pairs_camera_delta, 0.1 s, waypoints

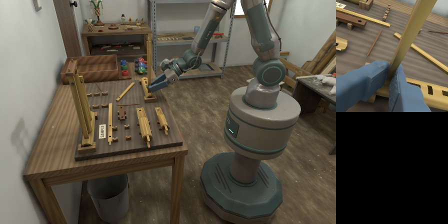R -90 -119 1090, -83 54 17, -20 -56 80, 7. Base. Camera 1356, 2 -83 -56

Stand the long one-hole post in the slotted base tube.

position x=+0 y=+0 z=+0 grip=+13 | base forward=+0 left=+1 turn_left=+0.0
